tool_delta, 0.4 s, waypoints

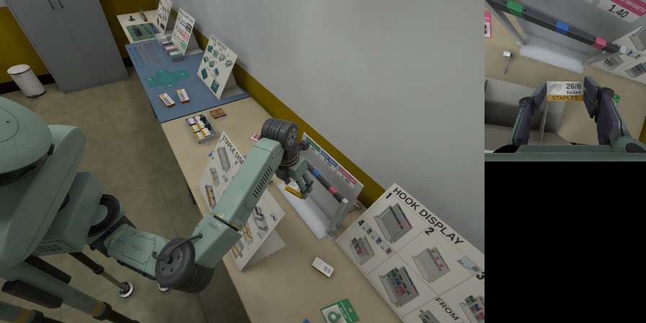R 164 595 449, 33 94 7, 68 -18 -72, 64. Base. Camera 847, -1 73 68, 100 2 0

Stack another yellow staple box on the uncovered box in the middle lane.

R541363476507503506491 B500500500
